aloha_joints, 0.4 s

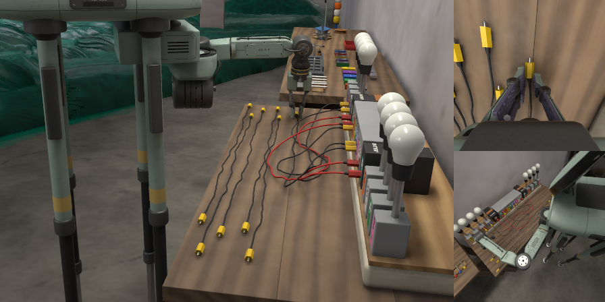R joints -82 95 86 99 -90 -93 -86, 672 301 20, 3 9 -100, 94 -35 0, 14. Torso joints 591. Base. Camera -55 -1389 588, 25 90 -37, 97 -26 2
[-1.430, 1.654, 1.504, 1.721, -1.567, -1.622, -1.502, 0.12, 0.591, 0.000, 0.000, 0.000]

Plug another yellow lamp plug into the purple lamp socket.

[-1.430, 1.662, 1.490, 1.725, -1.577, -1.633, -1.502, 0.00, 0.591, 0.000, 0.000, 0.000]
